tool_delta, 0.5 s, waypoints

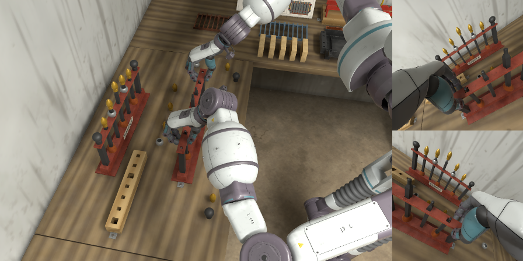R 16 989 1088, 0 100 0, -98 0 20, 21, tips 22 37 153, 34 78 155, 9 79 154. L -48 987 771, -1 100 0, 98 1 -20, 22, tips 21 -36 153, 34 -77 155, 9 -78 154. Camera 1172, 0 77 63, 100 0 0

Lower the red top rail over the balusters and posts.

R500501511500500500485t502522494i499488497m499490496 L501500512500500500485t502479494i498511496m500507497
